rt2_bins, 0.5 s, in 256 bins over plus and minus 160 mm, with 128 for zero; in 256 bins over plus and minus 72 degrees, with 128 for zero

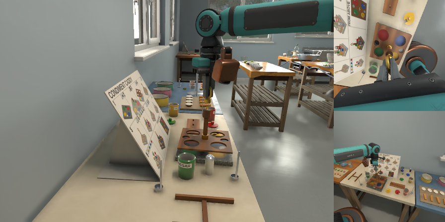R 528 -210 220, 0 0 -100, -83 -55 0, 7. Camera 503 576 408, 20 -93 -31, -98 -21 1

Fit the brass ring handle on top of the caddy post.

0 128 128 121 128 128 128 255
